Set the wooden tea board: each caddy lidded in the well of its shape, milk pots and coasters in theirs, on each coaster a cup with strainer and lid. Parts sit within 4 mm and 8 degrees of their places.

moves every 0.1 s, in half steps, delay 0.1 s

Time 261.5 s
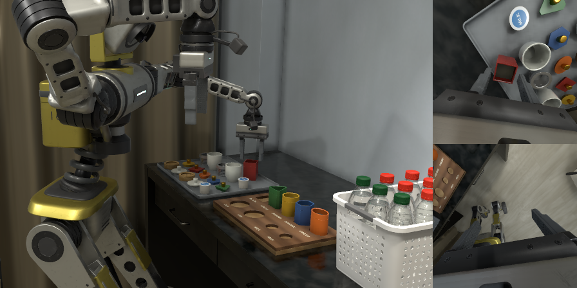C513 R491550499500600500485500401110e431503460 L533629699499600500403499526056e465550701

L500526500
L498516499
L500510500
hold
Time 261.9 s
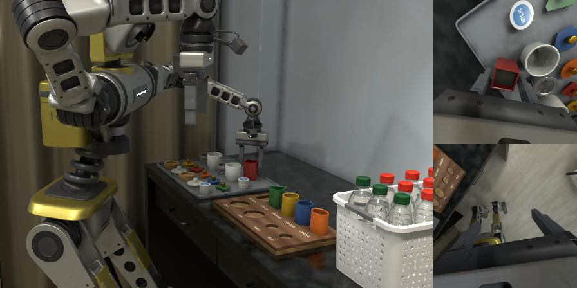C513 R491550499500600500485500401110e431503460 L533633699500600500403500526056e466551700

L500500500
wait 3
L500500500500500500485
hold
hold
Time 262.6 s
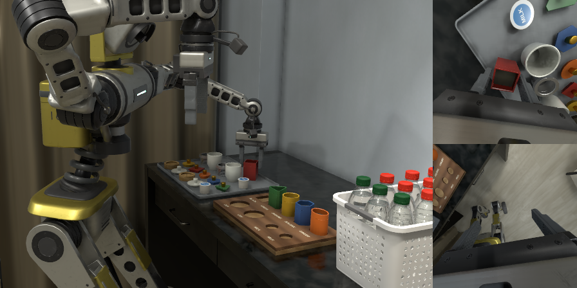C513 R491550499500600500485500401110e431503460 L533633699500600500403500526045e466551700

hold
L500500500500500500495
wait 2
L500486500
L500470500
L500448500500494500500
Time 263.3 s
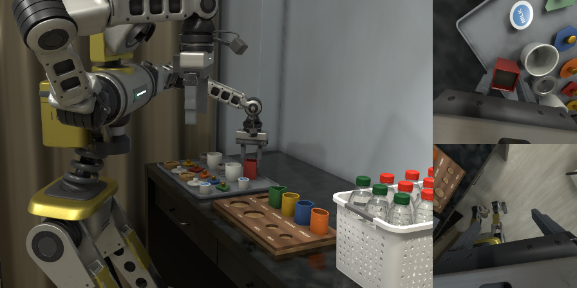C513 R491550499500600500485500401110e431503460 L533630699500600500403500526046e465550701

L500432497500488500500
L503422482500484500500
L505422464500480500500
L508446438500478500500
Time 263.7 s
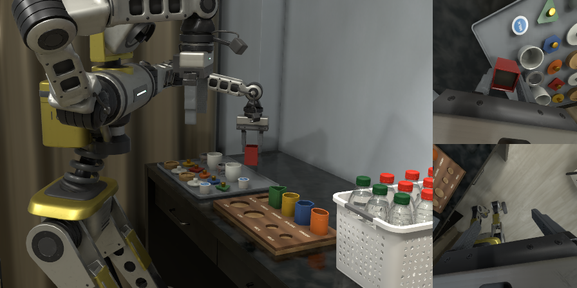C513 R491550499500600500485500401110e431503460 L534614695500600500401500514046e462549702

L509474416500476500500
L512496403500478500500
Re502500501 L512508403499478502500e540492488
L512514403499478502500
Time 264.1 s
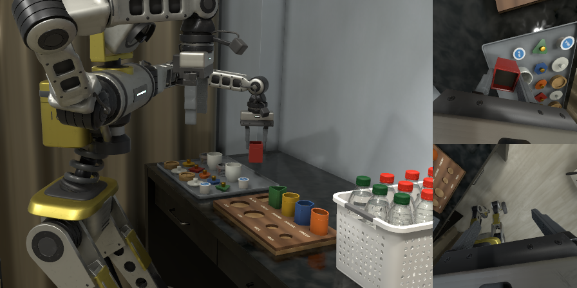C513 R491550499500600500485500401110e431503460 L536612676500600500400500497046e469548700

L513514404500476500500
L509520403500476500500
L512518403498478499500
L512520403498478499500
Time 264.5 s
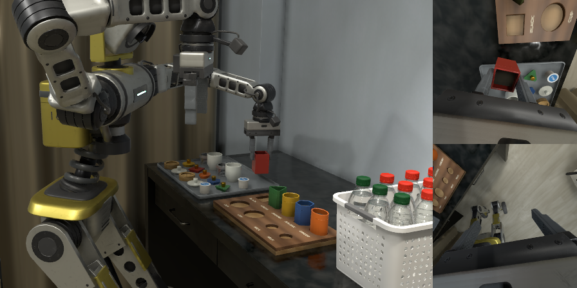C513 R491550499500600500485500401110e431503460 L539616652500600500402500478046e480548695

L511524407500478500500
L508528421500478500500
L508530438498478499500
L503530460498480499500
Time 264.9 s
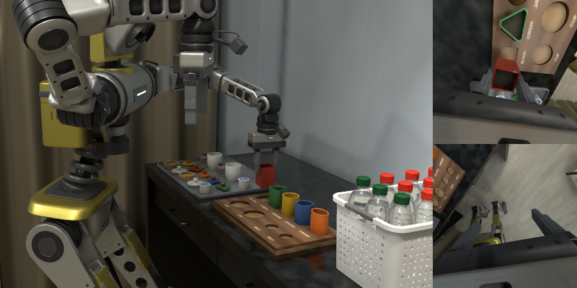C513 R491550499500600500485500401110e431503460 L541622636500600500407500462046e492549687

L501528478500486500500
L502516491500492500500
hold
hold
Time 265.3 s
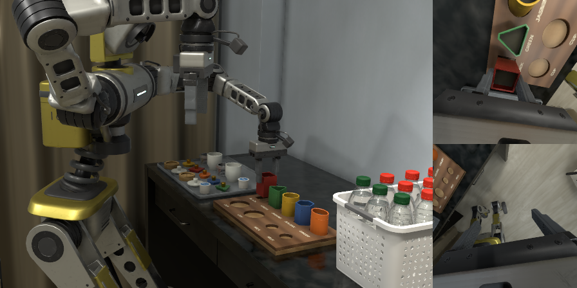C513 R491550499500600500485500401110e431503460 L541625634500600500410500457046e494551685

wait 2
L500504500e500496500
L500510500e505496496
L500514500
L500514500
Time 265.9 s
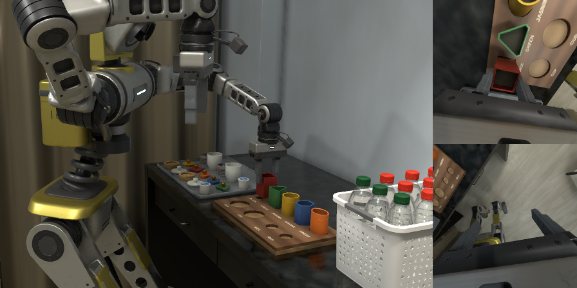C513 R490550499500600500485500401110e431504460 L541627634500600500410500457046e495550685

L500512500
L499514502
L500512500
L500508500
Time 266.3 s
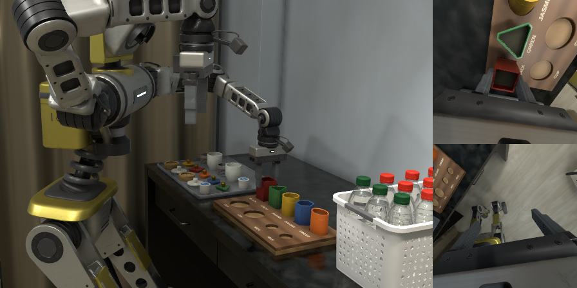C513 R491550499500600500485500401110e431504460 L541630634500600500410500457046e495551685

L500504500
hold
hold
hold
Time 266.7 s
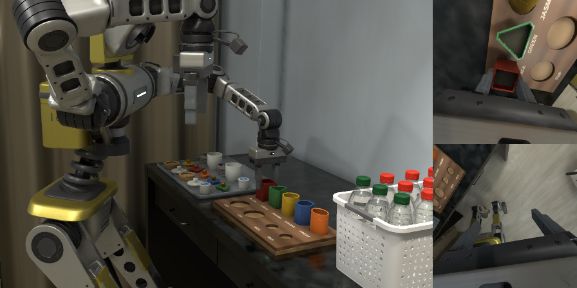C513 R491550499500600500485500401110e431504460 L541631634500600500410500457046e495552684

L500500500500500500510
hold
hold
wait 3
Re501490496 L500480500e499482502
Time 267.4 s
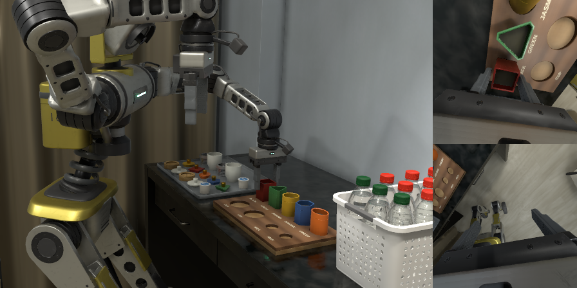C513 R491550499500600500485500401110e431504460 L541631634500600500410500457056e495552684

L499458502
L491442511
L479440527
L462452552
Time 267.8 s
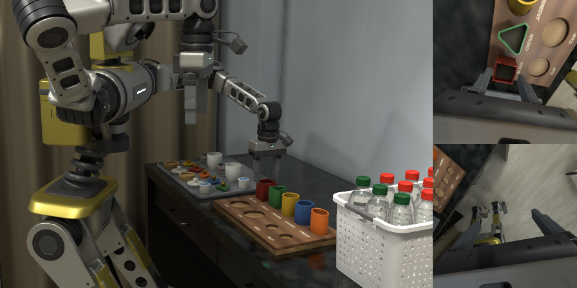C513 R491550499500600500485500401110e431503459 L540621636500600500410500457056e491547688

L445474574
L438494584
L437504585500500500470
L437510585
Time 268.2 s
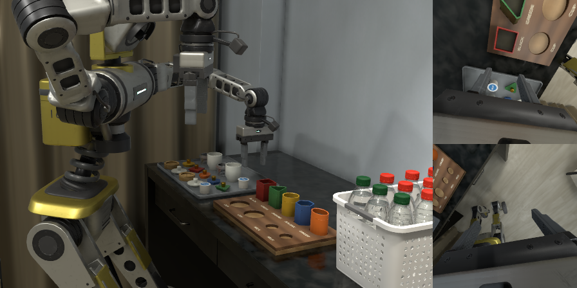C513 R491550499500600500485500401110e431503459 L526617654501600500410501457039e471547699

L437512585
L437514585
L438512586
L437512585e402508503
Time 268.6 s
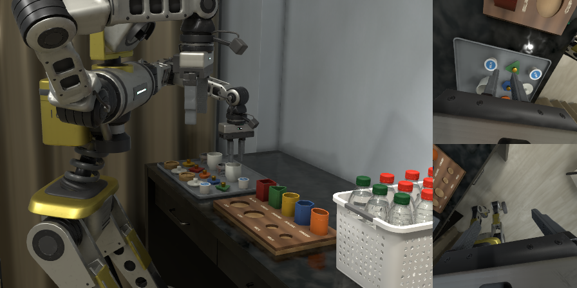C513 R491550499500600500485500401110e431503459 L514619670501600500409501458026e449549703

L437512585e410512496
L438516584
L439520582
L445522574
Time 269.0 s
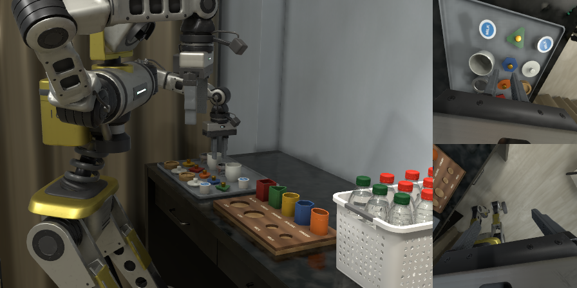C513 R491550499500600500485500401110e431503459 L500622689501600500409500458026e430550702

L455526561
L471530541e478506493
L484530523
L494518511
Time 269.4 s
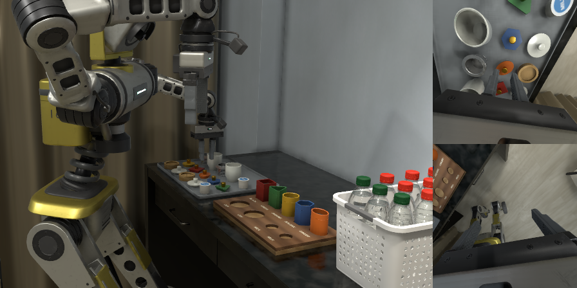C513 R491550499500600500485500401110e431502459 L492628700500600500409500457026e423550700

L498506503
hold
hold
hold
L500512500
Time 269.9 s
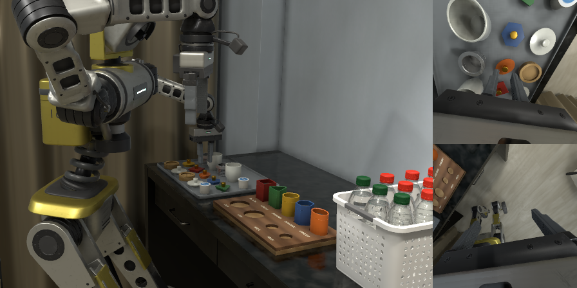C513 R491550499500600500485500401110e431502459 L492630701500600500410500457026e423550700

L500526500
L500536500
L500540500
L500532500
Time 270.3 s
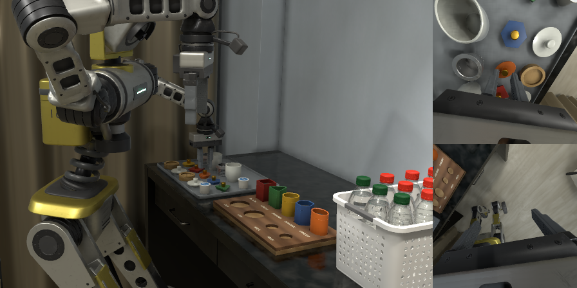C513 R491550499500600500485500401110e431502459 L492637701500600500409500458026e427550701

L500522500
L500512500
L500506500
hold
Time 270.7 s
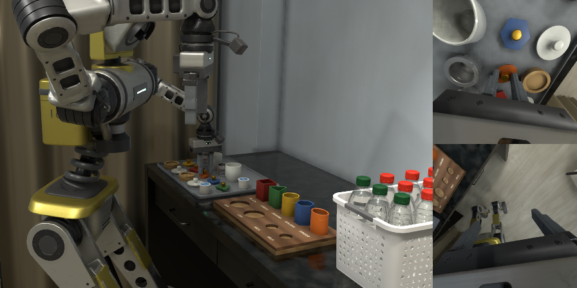C513 R491550499500600500485500401110e431502459 L492640701500600500410500457026e428550702

hold
hold
L500500500499500502485
hold
L500500500
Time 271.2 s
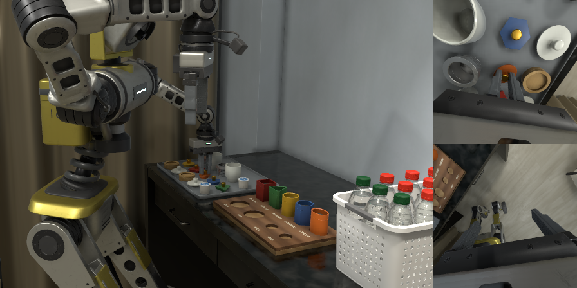C513 R491550499500600500485500401110e431502459 L491640701499600500410499457015e429550702

hold
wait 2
L500484500
L501468498500498500500e481506495
L506448489500496500500
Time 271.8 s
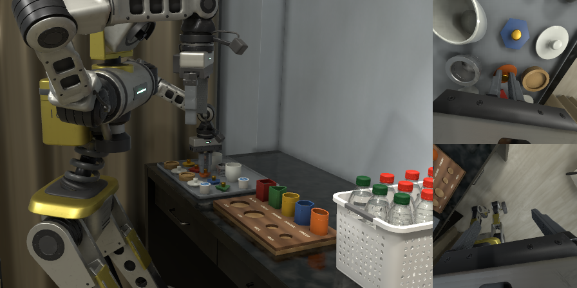C513 R491550499500600500485500401110e431502459 L492635700500600500410500457015e427550701

L514434475500492500500
L528438451502490501500
L544450430502488501500
L553464415500486500500
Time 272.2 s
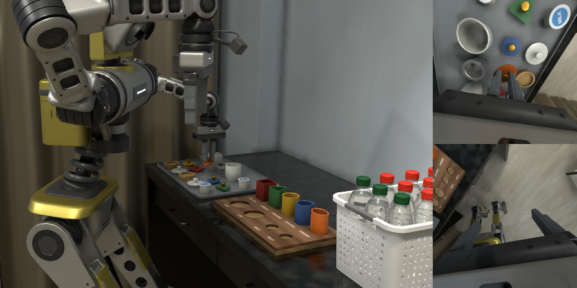C513 R491550499500600500485500401110e431503459 L499623689500600501414500449015e429550702

L555476409498486499500
L556486407498486499500
L556488407500486500500
L556490407500484500500
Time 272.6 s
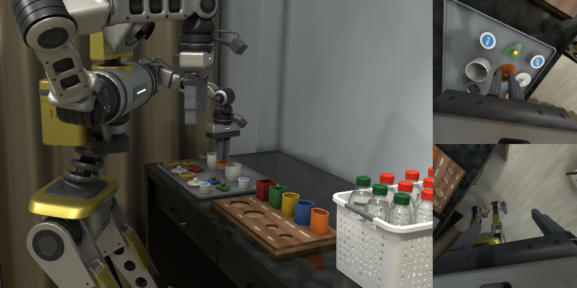C513 R491550499500600500485500401110e431503459 L510620671500600500419500442015e447549703

L558490406500484500500
L558490406498486499500
L556488407498486499500e606490471
Re500496500 L555488409500486500500e605484459
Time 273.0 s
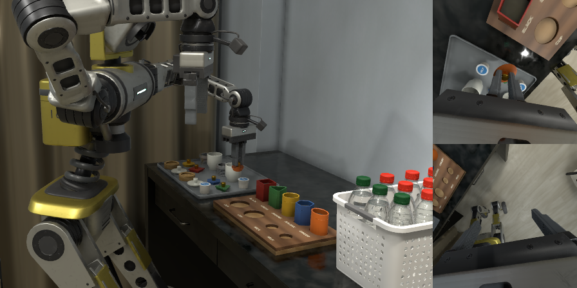C513 R491550499500600500485500401110e431502459 L522618651500600500426500433015e471548699

L556488407500486500500e602486450
L556490407498486499500e594490444
L556490407498486499500e589492437
Re500500500 L556488407498486499500e582492430
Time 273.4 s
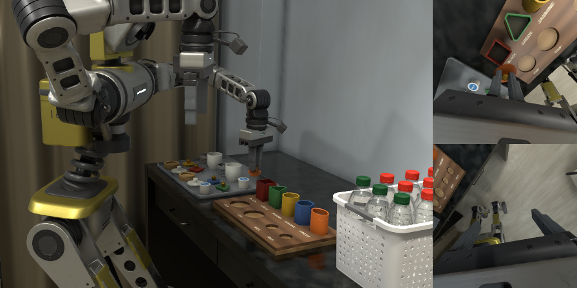C513 R491550499500600500485500401110e431502459 L535615631499600500434500425015e492545687

L556490407500486500500e576492425
L556488407500486500500
L556486407498486499500
L556490407500486497500
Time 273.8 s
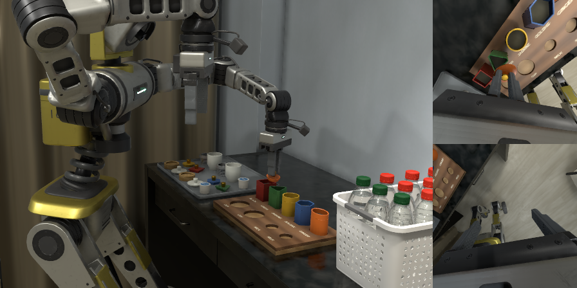C513 R491550499500600500485500401110e431502459 L547613610499600500442499419015e508544669

L556490407501486498500
L556490407500486500500
L556492407498486499500
L556496407500486497500
